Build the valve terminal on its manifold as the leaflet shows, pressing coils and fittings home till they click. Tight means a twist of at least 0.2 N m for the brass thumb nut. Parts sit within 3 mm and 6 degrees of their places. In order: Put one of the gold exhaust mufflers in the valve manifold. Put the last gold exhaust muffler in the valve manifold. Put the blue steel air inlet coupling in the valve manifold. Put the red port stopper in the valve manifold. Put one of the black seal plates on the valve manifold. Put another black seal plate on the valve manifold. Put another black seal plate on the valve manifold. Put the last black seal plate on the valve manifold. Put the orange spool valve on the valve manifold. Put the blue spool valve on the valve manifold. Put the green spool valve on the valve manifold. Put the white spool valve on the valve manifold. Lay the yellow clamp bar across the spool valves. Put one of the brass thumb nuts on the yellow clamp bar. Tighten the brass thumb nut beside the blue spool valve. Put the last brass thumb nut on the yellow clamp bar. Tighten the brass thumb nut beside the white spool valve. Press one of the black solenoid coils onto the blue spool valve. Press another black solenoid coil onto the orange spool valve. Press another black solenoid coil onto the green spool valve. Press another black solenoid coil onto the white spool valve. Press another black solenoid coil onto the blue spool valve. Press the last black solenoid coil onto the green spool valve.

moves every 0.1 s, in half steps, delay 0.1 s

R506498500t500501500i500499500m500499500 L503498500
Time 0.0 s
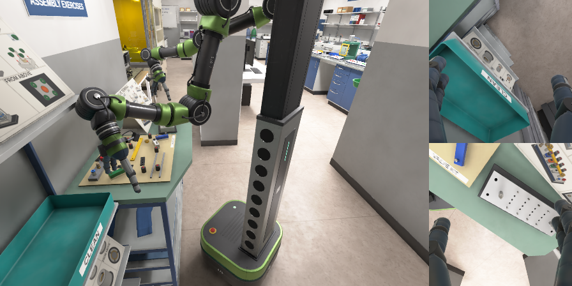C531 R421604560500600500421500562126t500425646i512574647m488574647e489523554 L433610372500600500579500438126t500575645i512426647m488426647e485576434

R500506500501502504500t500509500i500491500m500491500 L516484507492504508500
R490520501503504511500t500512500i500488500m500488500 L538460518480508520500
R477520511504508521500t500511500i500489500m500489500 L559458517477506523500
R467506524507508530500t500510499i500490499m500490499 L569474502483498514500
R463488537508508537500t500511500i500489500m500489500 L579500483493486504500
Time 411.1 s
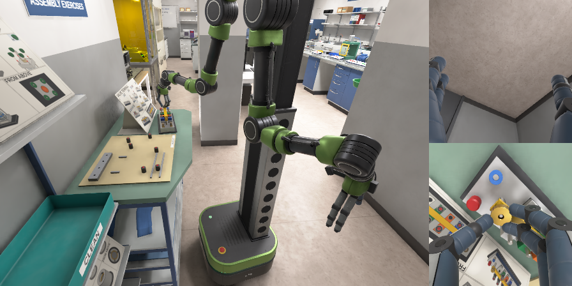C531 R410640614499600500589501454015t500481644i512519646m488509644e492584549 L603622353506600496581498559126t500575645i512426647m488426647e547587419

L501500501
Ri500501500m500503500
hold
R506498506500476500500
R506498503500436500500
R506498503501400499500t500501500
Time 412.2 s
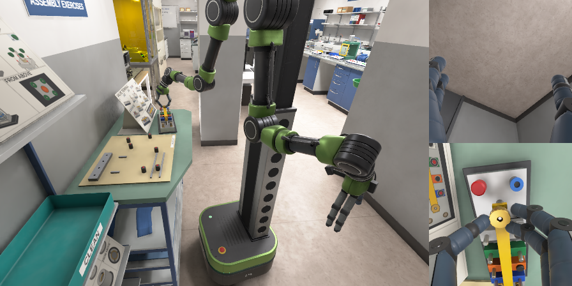C531 R411640614501600501590499543020t500480644i512521646m488513644e485580560 L603622353506600496581498559126t500575645i512426647m488426647e547587419

R500496500499368501500m500499500
R500496500497368500500
R500496500497392500500m500498501
R500496500497432500500
R497496500497468500500
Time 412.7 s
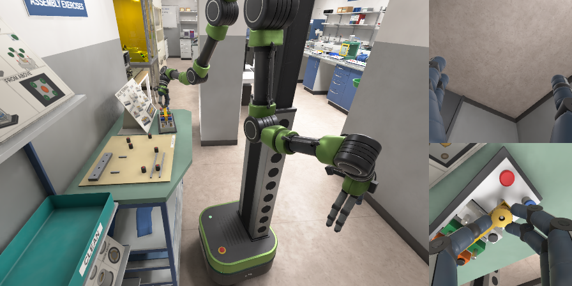C531 R412640614500600500525500597017t500482643i512521646m488511644e475572570 L603622353506600496581498559126t500575645i512426647m488426647e547587419

hold
Ri500499500m500501500
hold
Rt500499502i500501500m500502502
R493496501501502501500t500500502
R493496501501504501500
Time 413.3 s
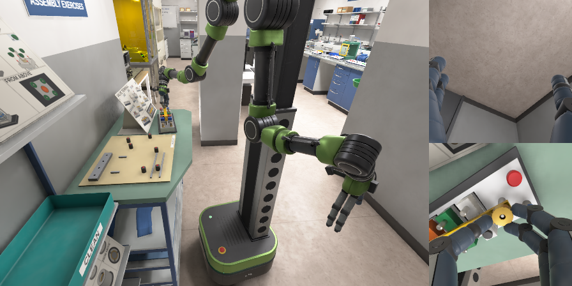C531 R412640613500600499517501599018t500481644i512522647m488511645e474572570 L603622353506600496581498559126t500575645i512426647m488426647e547587419

R492498503501506501500t500503501m500502501
R492498503500514503500t500504500
R492498503500552503500t500499500m500501500
R492498503501592501500t500505498i500495499m500495499
R492500503501624501500t500512495i500489497m500490496
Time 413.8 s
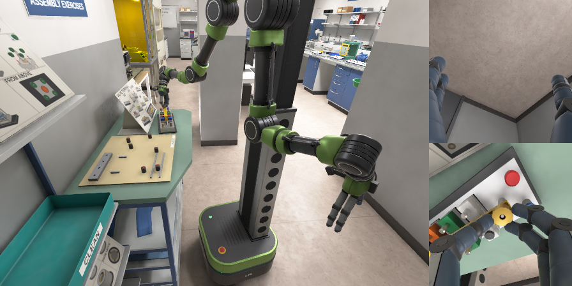C531 R412640614500600500534500594017t500482645i512522646m488512646e477574568 L603622353506600496581498559126t500575645i512426647m488426647e547587419

R493498501500630503500t500519492i500485495m500484494
R494498503499596504500
R496498501499554504500m500482492
Rm500480491
Ri500491497m500479491
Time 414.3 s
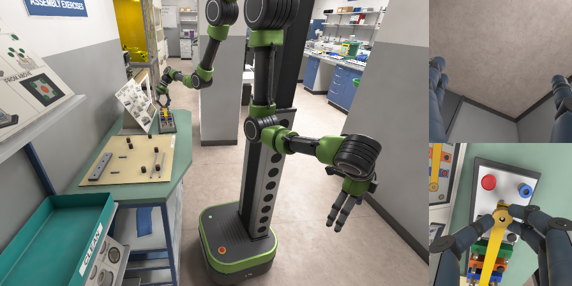C531 R410640614500600499586501552015t500484645i512517645m488515648e485580561 L603622353506600496581498559126t500575645i512426647m488426647e547587419

R500498500
hold
R500498500500522500500
R500498500500558500500
R500498500500592500500
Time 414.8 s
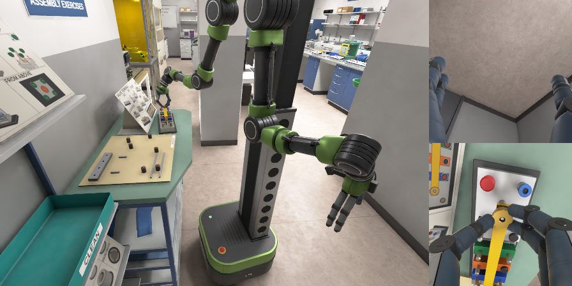C531 R410640614500600499589501545015t500484645i512517646m488515648e486580559 L603622353506600496581498559126t500575645i512426647m488426647e547587419

R499498504501612501500
R499498507501618501500i500488496m500486494
R500498508503620503500
R501498513503600503500i500484494m500500501
R504498510503564503500i500483494m500506503
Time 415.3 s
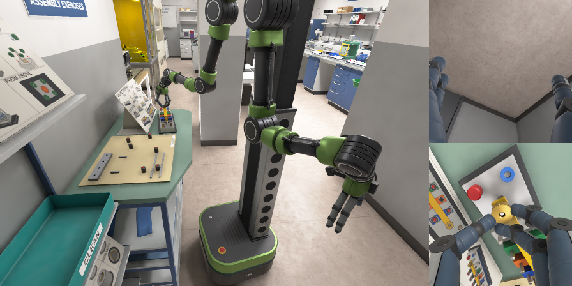C531 R410640613500600499595500469005t500486644i512520646m488497641e491584550 L603623353506600496581497559126t500575645i512426647m488426647e547587419

Rt500513494m500509504
Rt500512495i500487496m500508504
Rt500511495
Ri500485494m500508504
Rt500508497i500488496m500506503
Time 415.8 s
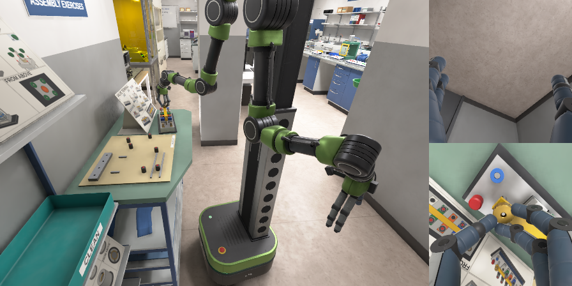C531 R409640614498600500587502451006t500487643i512521647m488499642e492584549 L603622353506600496581498559126t500575645i512426647m488426647e547587419

R510502507501498499500t500503499i500496499m500502501
R510502507501488499500t500499500i500501500m500501500
R511502506500454497500t500498500i500502500m500502500
R510502504501414496500t500497500i500503500m500505501
R508502506501386499500t500497500i500504500m500507502
R506500506501372499500t500494501i500502500m500523506
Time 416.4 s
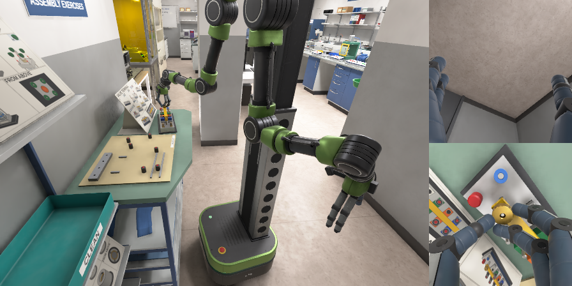C531 R410640613499600500598500479009t500484644i512524647m488495639e490583552 L603622353506600496581498559126t500575645i512426647m488426647e547587419

R506498506500368500500t500494501i500498500m500531508
R507496504500368500500t500496501i500496500m500538510
R511496503499368501500m500544511
R514496503499366501500i500495499m500549511
R517496506500366500500i500494499m500553511
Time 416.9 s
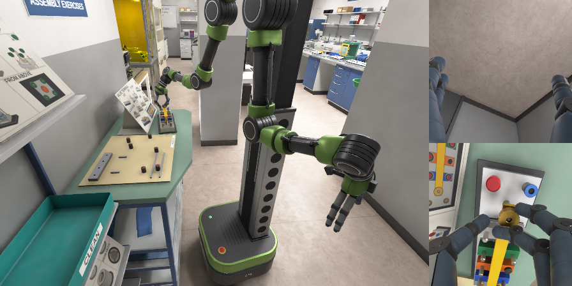C531 R408640613500600500575500566016t500478645i512526648m488497637e481577564 L602622353506600496581497559126t500575645i512426647m488426647e547587419

R517498509499374499500i500493498m500558509
R511498511499410499500i500491498m500561509
R510498516499450499500i500491497m500562509
Ri500491497m500562508
Ri500490497m500564508
